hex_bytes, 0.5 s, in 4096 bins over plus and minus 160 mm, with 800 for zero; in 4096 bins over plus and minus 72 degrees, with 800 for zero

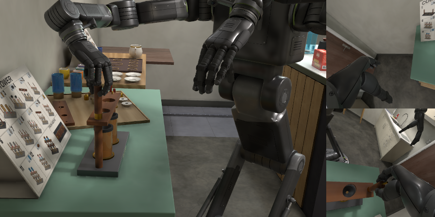R -168 272 953, 0 100 0, 87 0 -48, 15, tips 15 32 124, 24 61 125, 6 62 124, -10 40 65, -21 39 59. L 121 184 752, 0 100 0, 69 0 72, 96, tips 15 12 123, 21 -106 124, 4 -106 125, -13 -107 122, -28 -104 102. Base. Camera 528, 1 31 95, 100 -4 0

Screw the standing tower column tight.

8037FA80180A7F9BEDFFF8228BF7977EC78C7D180378D7D38017FF7D280880E7D38058027FE800800800000800800800800800800800800800800800800800800800800800800
